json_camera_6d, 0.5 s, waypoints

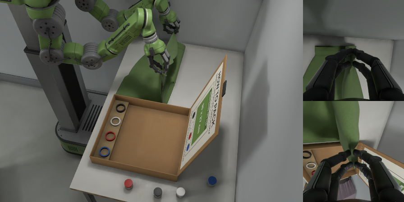R 52 -147 1307, 35 75 57, 92 -14 -38, 1, tips 18 -12 146, 18 5 147, -18 8 148, -18 -8 148. L 133 -406 1631, 41 42 81, 90 -5 -43, 0, tips 18 3 148, 18 -7 149, -18 -14 145, -18 4 146. Base. Camera 1220, 0 -60 -80
{"right": {"position": [0.052, -0.147, 1.307], "rotation": [0.205, -0.652, 0.730, 0.915, -0.137, -0.379], "gripper": 0.001, "thumb": [0.018, -0.012, 0.146], "index": [0.018, 0.005, 0.147], "middle": [-0.018, 0.008, 0.148], "ring": [-0.018, -0.008, 0.148]}, "left": {"position": [0.133, -0.406, 1.631], "rotation": [0.136, -0.908, 0.396, 0.903, -0.051, -0.427], "gripper": 0.000, "thumb": [0.018, 0.003, 0.148], "index": [0.018, -0.007, 0.149], "middle": [-0.018, -0.014, 0.145], "ring": [-0.018, 0.004, 0.146]}, "base": [0.000, 0.000, 0.000]}

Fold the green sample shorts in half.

{"right": {"position": [0.080, -0.140, 1.303], "rotation": [0.205, -0.654, 0.728, 0.915, -0.136, -0.379], "gripper": 0.000, "thumb": [0.018, 0.001, 0.141], "index": [0.018, -0.015, 0.136], "middle": [-0.018, -0.015, 0.136], "ring": [-0.018, 0.015, 0.136]}, "left": {"position": [0.166, -0.400, 1.627], "rotation": [0.137, -0.911, 0.389, 0.905, -0.044, -0.422], "gripper": 0.000, "thumb": [0.018, -0.014, 0.139], "index": [0.018, 0.017, 0.135], "middle": [-0.018, 0.003, 0.138], "ring": [-0.018, -0.015, 0.136]}, "base": [0.001, 0.000, 0.000]}
